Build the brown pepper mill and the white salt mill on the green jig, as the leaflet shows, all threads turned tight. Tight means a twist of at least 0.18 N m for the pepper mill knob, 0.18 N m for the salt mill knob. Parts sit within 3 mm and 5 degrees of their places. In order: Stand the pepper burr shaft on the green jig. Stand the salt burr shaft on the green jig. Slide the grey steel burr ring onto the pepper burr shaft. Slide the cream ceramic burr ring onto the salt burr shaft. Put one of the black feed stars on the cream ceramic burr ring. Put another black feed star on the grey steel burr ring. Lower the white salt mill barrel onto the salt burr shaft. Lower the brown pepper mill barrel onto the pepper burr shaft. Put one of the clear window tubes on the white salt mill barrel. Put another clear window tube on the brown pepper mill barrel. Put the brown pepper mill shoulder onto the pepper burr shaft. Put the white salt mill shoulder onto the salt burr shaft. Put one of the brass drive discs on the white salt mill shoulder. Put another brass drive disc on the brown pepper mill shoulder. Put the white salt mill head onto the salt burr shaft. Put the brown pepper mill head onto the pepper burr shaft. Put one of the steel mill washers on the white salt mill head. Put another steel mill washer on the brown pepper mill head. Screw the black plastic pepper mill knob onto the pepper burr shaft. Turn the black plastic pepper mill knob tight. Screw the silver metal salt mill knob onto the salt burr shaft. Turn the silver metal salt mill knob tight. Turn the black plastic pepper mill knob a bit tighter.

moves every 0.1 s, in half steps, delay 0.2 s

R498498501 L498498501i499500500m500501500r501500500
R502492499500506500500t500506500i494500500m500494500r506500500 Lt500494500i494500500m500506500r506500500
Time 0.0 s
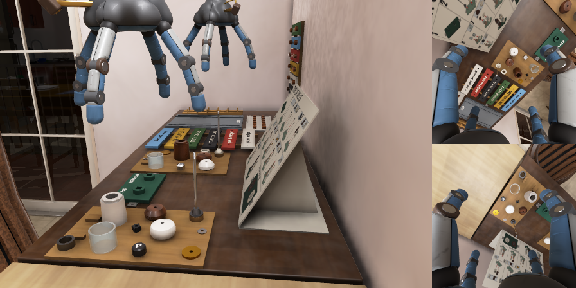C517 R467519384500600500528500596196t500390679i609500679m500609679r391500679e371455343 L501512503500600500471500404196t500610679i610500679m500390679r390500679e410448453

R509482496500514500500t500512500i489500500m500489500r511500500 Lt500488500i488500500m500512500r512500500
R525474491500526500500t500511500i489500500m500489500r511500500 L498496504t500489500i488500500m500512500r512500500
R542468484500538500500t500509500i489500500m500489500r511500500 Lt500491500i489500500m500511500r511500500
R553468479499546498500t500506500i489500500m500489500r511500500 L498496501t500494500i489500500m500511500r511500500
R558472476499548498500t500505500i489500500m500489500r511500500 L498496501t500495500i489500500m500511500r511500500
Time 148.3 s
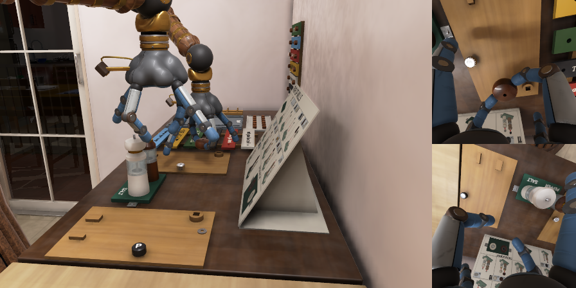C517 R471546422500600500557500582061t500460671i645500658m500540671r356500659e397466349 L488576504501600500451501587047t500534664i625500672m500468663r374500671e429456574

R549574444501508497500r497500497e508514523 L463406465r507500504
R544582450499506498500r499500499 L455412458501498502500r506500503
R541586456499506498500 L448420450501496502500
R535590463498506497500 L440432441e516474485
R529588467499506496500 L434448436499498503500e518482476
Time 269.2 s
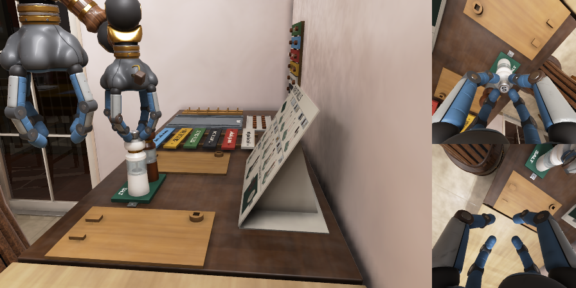C517 R430534390500600500594500465060t500460679i540500679m500540679r460500679e352468320 L449550446500600500473499404034t500527679i527500679m500473679r473500679e412491543

hold
hold
Lt500497500i497500500m500502500r502500500
Lt500495500i495500500m500504500r504500500
Lt500495500i495500500r505500500
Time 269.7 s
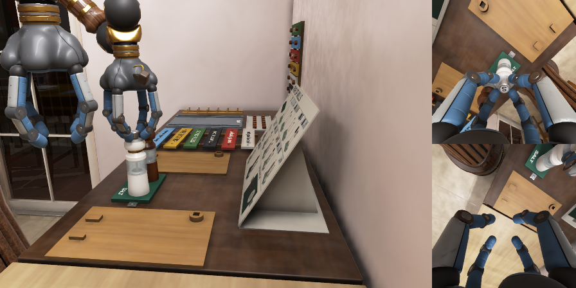C517 R430534390500600500594500465060t500460679i540500679m500540679r460500679e353468320 L449550446500600500476500403034t500527679i527500679m500473679r473500679e411492542

Lt500495500i495500500m500505500r505500500
Lt500495500i495500500m500505500r505500500
Lt500495500i495500500m500505500r505500500
Lt500497498i496500498m500504498r504500498
Lt500492495i488500493m500512493r512500493
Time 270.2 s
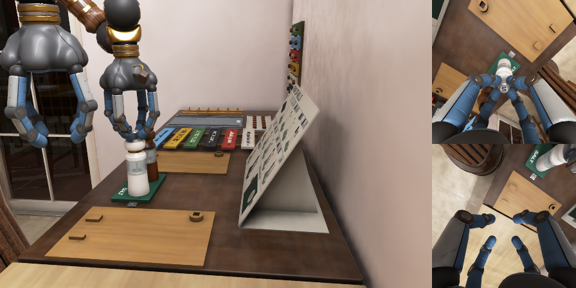C517 R430534390500600500594500465060t500460679i540500679m500540679r460500679e353468320 L449550446500600500476500403022t500520680i521500680m500478679r478500679e411492542

Lt500486492i480500488m500520488r519500488
Lt500485491i478500487m500521487r521500487
L498498504500506500500
L498498504500544500500r520500488
L498500501500584500500e539460515
L499500503498602501500
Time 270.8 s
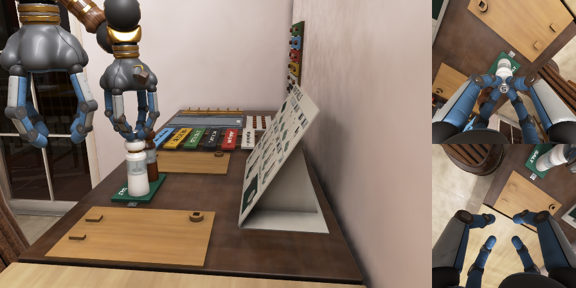C517 R430534390500600500594500465060t500460679i540500679m500540679r460500679e353468320 L449550446500600500474501403019t500519678i519500679m500480678r480500678e412491543

L499498503498604501500e546448515
L499500503500604500500
L499500503500604500500e542446506
L497498502501604502500
L499500503501604502500e537446502
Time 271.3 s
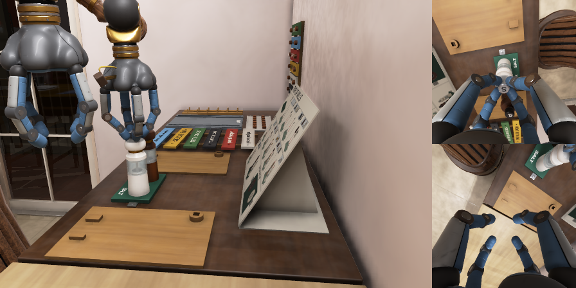C517 R430534390500600500594500465060t500460679i540500679m500540679r460500679e353469320 L449550446501600500408501461019t500519678i519500678m500480678r480501678e422479547

L499500503498604501500
L499498503500604500500e532448498
L499498503500602500500
L499500503501600502500e528452491
L499498503501600502500
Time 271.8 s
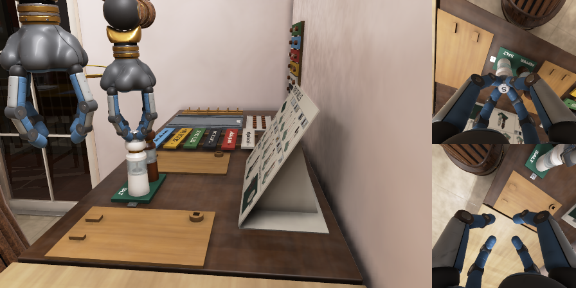C517 R430534390500600500594500465060t500460679i540500679m500540679r460500679e352468320 L449550446501600500417501556019t500519678i519500678m500480678r480501678e432465548

L498498501500600500500i480502488m502520488r520498488e522456490
L497500502500600500500
L499500503500600500500e519458490
L498498501500600500500
L498498501500600500500i480503488m503520488r521496488
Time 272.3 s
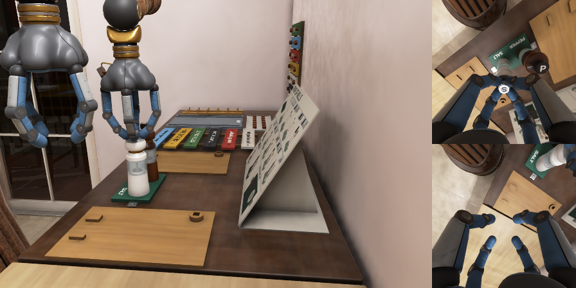C517 R430534390500600500594500465060t500460679i540500679m500540679r460500679e352468320 L449550446500600500498500600019t500519678i518499678m499480678r480501678e438453546

L498498501500600500500e515462486
L498500504500600500500
L498500504500598500500e512468485
L498498501500596500500i480505488m505520488
L498498501500582500500e509474485
